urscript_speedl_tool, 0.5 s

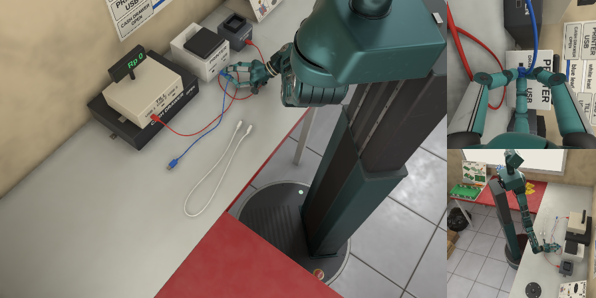R -19 1068 948, -97 15 20, 0 -82 58, 5, tips 0 -14 151, 12 7 152, -4 3 151. Base. Camera 1918, -3 87 50, 100 3 0

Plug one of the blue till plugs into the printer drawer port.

speedl(in_tool([0.002, -0.003, 0.029, -0.01, -0.03, -0.01]), a=5)
rq_move(255)
set_thumb([-0.002, -0.007, 0.006])
set_index([-0.004, 0.012, 0.003])
set_middle([0.018, -0.004, -0.013])
set_base([0.000, 0.000, 0.000])
